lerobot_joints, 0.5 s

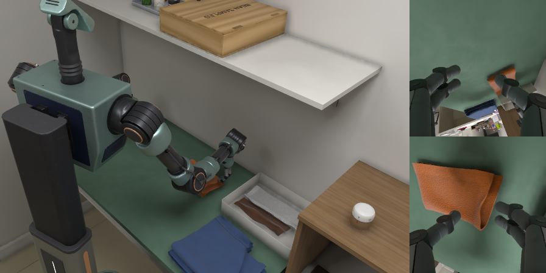R joints 20 15 73 34 -94 94, 526 -270 96, 1 34 -94, -11 -93 -34, 50, tips 0 -34 145, 12 33 147, -12 33 146. L joints 38 7 53 36 -99 134, 584 187 152, -11 -50 -86, 73 -62 27, 51, tips 0 34 145, 12 -33 147, -12 -34 147. Torso joints 838. Base. Camera -685 -837 1243, 72 38 -58, 49 -87 4
{"right_j1.pos": 20.0, "right_j2.pos": 14.9, "right_j3.pos": 73.1, "right_j4.pos": 34.2, "right_j5.pos": -93.9, "right_j6.pos": 93.7, "right_grip.pos": 40, "right_thumb_x.pos": 0.0, "right_thumb_y.pos": -34.1, "right_thumb_z.pos": 145.2, "right_index_x.pos": 11.5, "right_index_y.pos": 33.4, "right_index_z.pos": 146.6, "right_middle_x.pos": -11.5, "right_middle_y.pos": 33.1, "right_middle_z.pos": 146.4, "left_j1.pos": 38.3, "left_j2.pos": 7.2, "left_j3.pos": 52.8, "left_j4.pos": 35.7, "left_j5.pos": -99.3, "left_j6.pos": 134.3, "left_grip.pos": 40, "left_thumb_x.pos": 0.0, "left_thumb_y.pos": 34.3, "left_thumb_z.pos": 145.1, "left_index_x.pos": 11.5, "left_index_y.pos": -33.4, "left_index_z.pos": 146.6, "left_middle_x.pos": -11.5, "left_middle_y.pos": -33.5, "left_middle_z.pos": 146.7, "t1.pos": 838.4, "forward.pos": 0.0, "left.pos": 0.0, "turn_left.pos": 0.0}

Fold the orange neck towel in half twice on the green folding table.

{"right_j1.pos": 14.4, "right_j2.pos": 16.7, "right_j3.pos": 71.9, "right_j4.pos": 40.3, "right_j5.pos": -80.9, "right_j6.pos": 102.3, "right_grip.pos": 40, "right_thumb_x.pos": 0.0, "right_thumb_y.pos": -34.3, "right_thumb_z.pos": 145.2, "right_index_x.pos": 11.5, "right_index_y.pos": 33.3, "right_index_z.pos": 146.6, "right_middle_x.pos": -11.5, "right_middle_y.pos": 34.2, "right_middle_z.pos": 146.2, "left_j1.pos": 38.4, "left_j2.pos": 7.2, "left_j3.pos": 52.7, "left_j4.pos": 35.6, "left_j5.pos": -99.2, "left_j6.pos": 134.2, "left_grip.pos": 41, "left_thumb_x.pos": 0.0, "left_thumb_y.pos": 34.4, "left_thumb_z.pos": 145.1, "left_index_x.pos": 11.5, "left_index_y.pos": -33.3, "left_index_z.pos": 146.6, "left_middle_x.pos": -11.5, "left_middle_y.pos": -33.6, "left_middle_z.pos": 146.7, "t1.pos": 838.4, "forward.pos": 0.0, "left.pos": 0.1, "turn_left.pos": 0.0}
